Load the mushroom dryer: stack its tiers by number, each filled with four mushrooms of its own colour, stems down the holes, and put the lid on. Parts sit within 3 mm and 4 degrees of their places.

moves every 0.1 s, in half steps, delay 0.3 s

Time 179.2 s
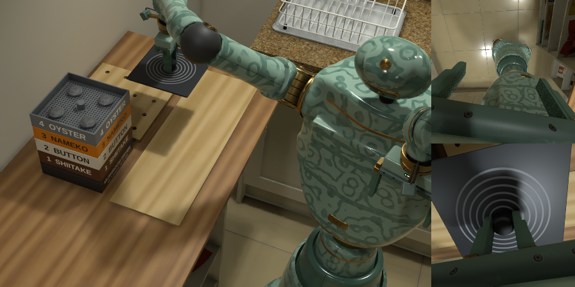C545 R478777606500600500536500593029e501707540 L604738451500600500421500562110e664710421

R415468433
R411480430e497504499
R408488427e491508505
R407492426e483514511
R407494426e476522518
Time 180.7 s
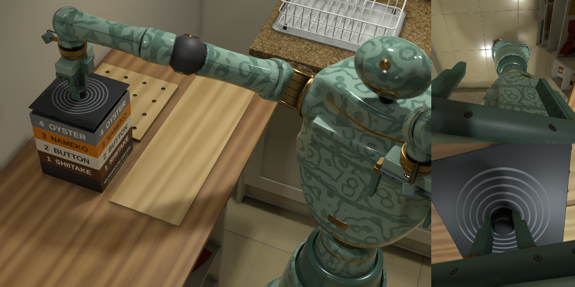C545 R423768561501600499535500594029e493718544 L603738451499600500421500562110e664710421

hold
R500500500500498500500
R500502500
R500504500498498501500
R502506499
R502508499
R503506501
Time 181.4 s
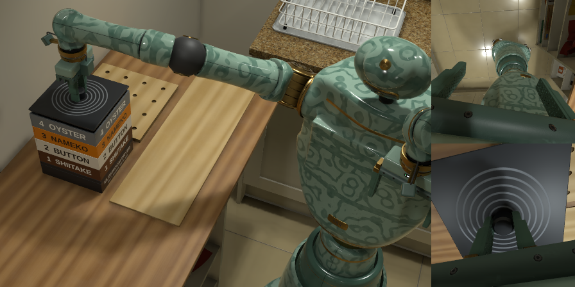C545 R423769561501600499534501594029e493718543 L603738451499600500421500562110e664710421

hold
hold
hold
R500500500
R500502500500500500515
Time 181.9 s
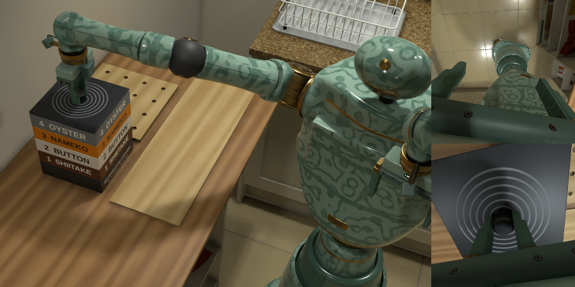C545 R423771561500600498534502594029e493719542 L603738451499600500421500562110e664710421

hold
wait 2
R501496502
R501482502
R503466501
R506444499
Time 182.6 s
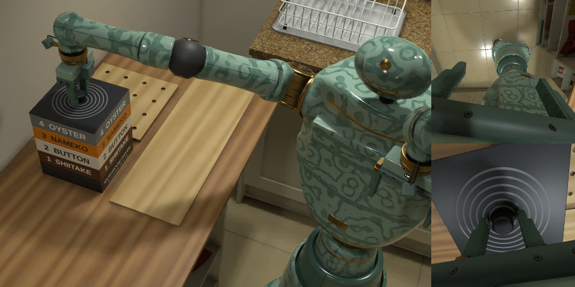C545 R423771561500600498534501594044e492719542 L604738451499600500421500562110e664710421

R510434497
R526438490
R546450484500500500526
R570462473e559444433
R585474467e571448422
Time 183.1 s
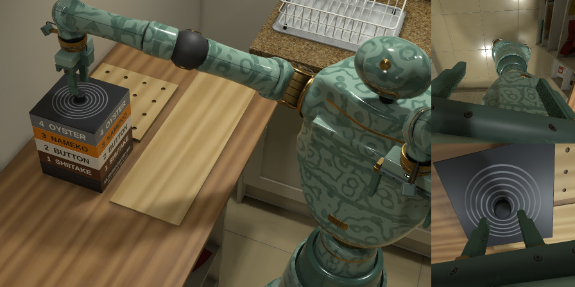C545 R424759560500600498534502594044e494715545 L604738451499600500421500562110e664710421

R588480465e574460423
R583484468e569470435
R564486476
R544492485
R523496492
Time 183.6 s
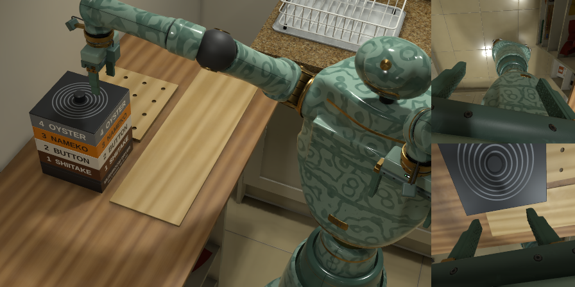C545 R443752553499600498534502594070e509703530 L604739451500600500421500562110e664710421

hold
hold
hold
hold
hold
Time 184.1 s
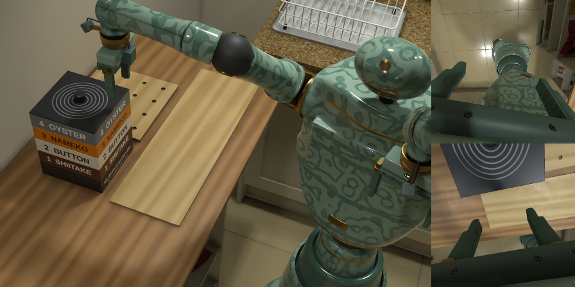C545 R451750550500600499534501594070e517700522 L604738451499600500421500562110e664710421

hold
hold
hold
hold
hold
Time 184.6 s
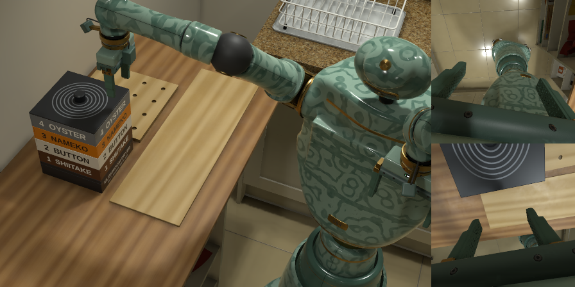C545 R451750550500600499534501594070e517700522 L604738451499600500421500562110e664710421

hold
hold
hold
hold
hold
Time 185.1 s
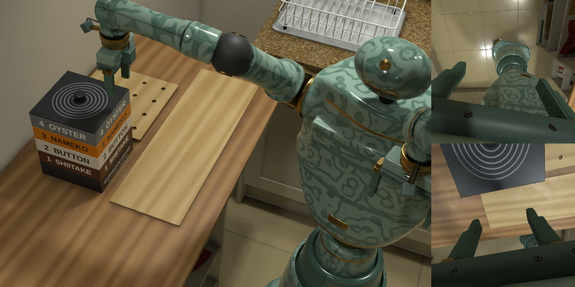C545 R451750550500600499534501594070e517700522 L604738451499600500421500562110e664710421

done
